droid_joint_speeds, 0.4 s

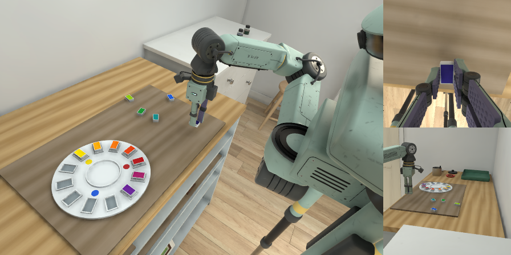R joints 83 106 -60 130 -58 101 48, 526 -67 77, 0 0 -100, 11 -99 0, 19. Torso joints 550. Base. Camera 274 431 543, 34 -66 -67, -82 -55 12

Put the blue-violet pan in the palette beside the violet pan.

[-0.63, 0.29, -0.03, -0.04, 0.17, -0.22, 1.07, 0.89, 0.002, 0.000, 0.000, 0.000]
